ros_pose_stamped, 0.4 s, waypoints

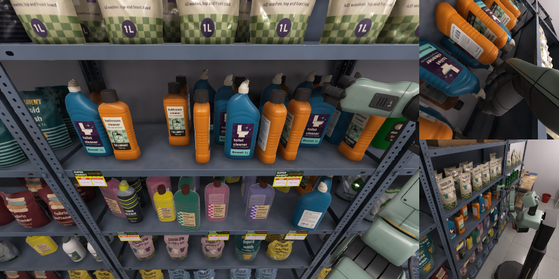R 617 -395 1380, 98 -19 4, 19 98 0, 51, tips 19 21 148, 30 91 150, 8 91 150, -13 48 80. Base. Head 0 31. Camera 120 0 1513, 85 0 -52, 0 -100 0
pose: {position: {x: 0.6171, y: -0.3952, z: 1.3801}, orientation: {x: 0.066, y: 0.690, z: -0.067, w: 0.718}}
gripper: {position: 0.0506}
thumb: {thumb_x: 0.0195, thumb_y: 0.0210, thumb_z: 0.1484}
index: {index_x: 0.0305, index_y: 0.0907, index_z: 0.1497}
middle: {middle_x: 0.0083, middle_y: 0.0908, middle_z: 0.1496}
ring: {ring_x: -0.0134, ring_y: 0.0482, ring_z: 0.0796}
base: {forward: 0.0000, left: 0.0000, turn_left: 0.000}
head: {pan: 0.000, tilt: 0.550}

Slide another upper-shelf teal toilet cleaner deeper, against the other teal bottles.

pose: {position: {x: 0.6356, y: -0.3898, z: 1.3808}, orientation: {x: 0.057, y: 0.691, z: -0.058, w: 0.719}}
gripper: {position: 0.0505}
thumb: {thumb_x: 0.0193, thumb_y: 0.0212, thumb_z: 0.1484}
index: {index_x: 0.0304, index_y: 0.0907, index_z: 0.1497}
ring: {ring_x: -0.0134, ring_y: 0.0482, ring_z: 0.0797}
